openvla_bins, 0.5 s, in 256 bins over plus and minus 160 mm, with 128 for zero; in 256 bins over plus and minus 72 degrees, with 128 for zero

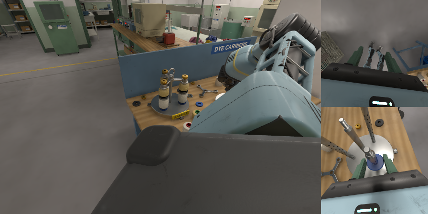R 443 -78 810, 63 36 68, 45 54 -71, 48. L -386 323 10, 0 79 61, 11 -61 79, 64. Base. Head -66 38. Camera 578, 0 -79 -61

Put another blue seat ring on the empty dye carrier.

128 179 166 128 128 128 90 128 128 128 128 128 128 148 128 128 128 128 128
